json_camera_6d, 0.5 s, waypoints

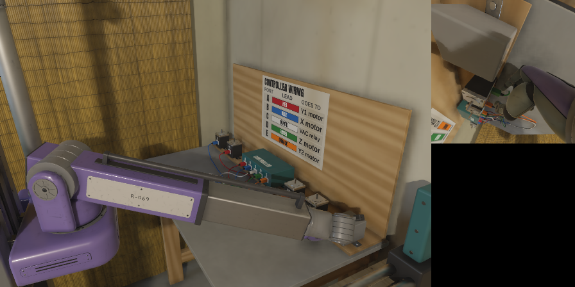R 318 241 1071, -13 -42 90, 0 91 42, 10, tips 15 28 121, 15 72 123, 7 34 80, -8 30 72, -17 30 63. Base. Camera 716, -4 -92 -39
{"arm": {"position": [0.318, 0.241, 1.071], "rotation": [0.991, -0.058, 0.119, 0.003, 0.907, 0.420], "gripper": 0.010, "thumb": [0.015, 0.028, 0.121], "index": [0.015, 0.072, 0.123], "middle": [0.007, 0.034, 0.080], "ring": [-0.008, 0.030, 0.072], "little": [-0.017, 0.030, 0.063]}, "base": [0.000, 0.000, 0.000]}

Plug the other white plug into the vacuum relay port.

{"arm": {"position": [0.296, 0.204, 1.041], "rotation": [0.991, -0.059, 0.120, 0.003, 0.907, 0.422], "gripper": 0.010, "thumb": [0.015, 0.026, 0.121], "index": [0.015, 0.068, 0.123], "middle": [0.006, 0.036, 0.085], "ring": [-0.008, 0.031, 0.078], "little": [-0.018, 0.032, 0.071]}, "base": [0.000, 0.000, 0.000]}
